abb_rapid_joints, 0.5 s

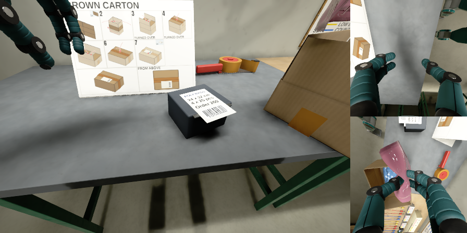R joints 120 94 -88 110 112 -88 21, 426 -322 341, 17 6 -98, 92 34 18, 0, tips 0 -15 144, 12 1 145, -12 2 145. L joints 104 61 -84 111 101 -81 71, 426 143 191, 1 0 -100, -100 -1 -1, 56, tips 0 37 146, 12 -36 146, -12 -36 147. Torso joints 474. Base. Head -7 40. Camera 192 -11 235, 76 -9 -65, -12 -99 0
T_ROB_R: MoveAbsJ [120.0,93.5,-87.6,109.6,111.8,-88.4,20.8], vmax, fine, tool0;
T_ROB_R: g_MoveTo 0.1;
T_ROB_R: Set_thumb [0.0,-15.4,144.4];
T_ROB_R: Set_index [11.5,1.5,145.3];
T_ROB_R: Set_middle [-11.5,2.2,145.4];
T_ROB_L: MoveAbsJ [104.3,61.4,-84.4,111.0,101.2,-80.9,70.7], vmax, fine, tool0;
T_ROB_L: g_MoveTo 55.8;
T_ROB_L: Set_thumb [0.0,36.8,145.6];
T_ROB_L: Set_index [11.5,-35.7,146.5];
T_ROB_L: Set_middle [-11.5,-36.4,146.6];
Set_torso [474.2];
Set_base [0.0,0.0,0.0];
Set_head [-7.1,40.4];

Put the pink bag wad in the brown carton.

T_ROB_R: MoveAbsJ [120.0,93.5,-87.6,109.6,111.8,-88.4,20.9], vmax, fine, tool0;
T_ROB_R: g_MoveTo 0.0;
T_ROB_R: Set_thumb [0.0,9.0,131.8];
T_ROB_R: Set_index [11.5,-15.8,135.9];
T_ROB_R: Set_middle [-11.5,-15.6,135.6];
T_ROB_L: MoveAbsJ [104.2,61.4,-84.4,111.0,101.2,-80.9,70.6], vmax, fine, tool0;
T_ROB_L: g_MoveTo 56.0;
T_ROB_L: Set_thumb [0.0,37.0,145.6];
T_ROB_L: Set_index [11.5,-36.2,146.5];
T_ROB_L: Set_middle [-11.5,-36.0,146.5];
Set_base [0.0,-73.0,0.1];
Set_head [-7.0,40.3];
